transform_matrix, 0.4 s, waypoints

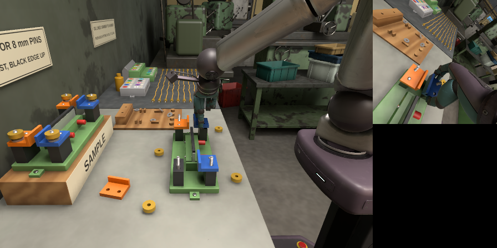R 438 -161 83, -1 0 -100, 0 -100 0, 52, tips 15 12 124, 23 79 125, 6 79 125, -10 43 56, -22 42 51. Base. Camera 502 531 408, -3 -90 -44, -100 2 1
matrix: 1.000 0.003 -0.013 0.438 0.003 -1.000 0.003 -0.161 -0.013 -0.003 -1.000 0.083; gripper: 0.052; thumb: 0.015 0.012 0.124; index: 0.023 0.079 0.125; middle: 0.006 0.079 0.125; ring: -0.010 0.043 0.056; little: -0.022 0.042 0.051
base: 0.000 0.000 0.000

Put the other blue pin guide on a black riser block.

matrix: 1.000 0.002 -0.012 0.437 0.002 -1.000 0.003 -0.162 -0.012 -0.003 -1.000 0.077; gripper: 0.050; thumb: 0.014 0.011 0.124; index: 0.023 0.080 0.125; middle: 0.006 0.080 0.125; little: -0.021 0.041 0.052
